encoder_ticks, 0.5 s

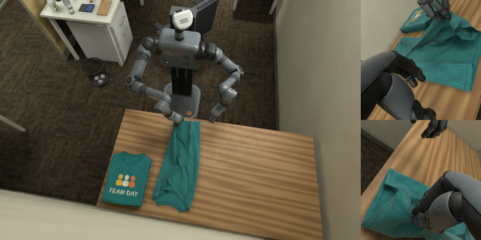R joints 57 28 -45 97 73 -79 -15, 552 63 155, -2 -7 -100, 14 99 -7, 0, tips 15 39 124, 24 50 125, 6 52 125, -13 48 121. L joints -4 51 15 132 70 -80 -8, 475 316 169, 5 -5 -100, -81 58 -7, 52, tips 17 -13 124, 27 -80 125, 6 -81 124, -16 -81 121. Torso joints 581. Base. Camera 1164 199 1557, -41 -7 -91, -17 99 0
2699,2363,1535,3150,2876,1154,1874,0,15,39,124,24,50,125,6,52,125,-13,48,121,1997,2630,2222,3546,2850,1134,1957,52,17,-13,124,27,-80,125,6,-81,124,-16,-81,121,581,0,0,2048

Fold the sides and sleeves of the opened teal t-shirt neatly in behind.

2692,2370,1537,3155,2877,1155,1869,0,22,75,106,22,29,114,6,41,120,-13,48,121,2017,2633,2183,3544,2825,1142,1977,29,17,-26,124,26,-68,125,6,-69,124,-15,-69,121,581,0,0,2048
